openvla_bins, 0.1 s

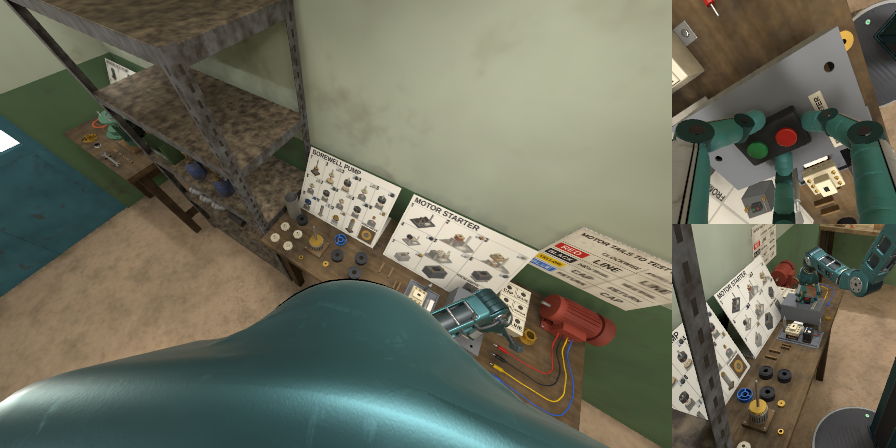R 440 322 741, 0 52 85, -100 -5 3, 40, tips 0 -29 152, 23 13 151, -25 15 152. Base. Camera 912, 0 -52 -85

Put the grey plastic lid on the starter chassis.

124 118 115 128 128 128 43 128 128 128 128 128 128 128 128 128 128 128 128
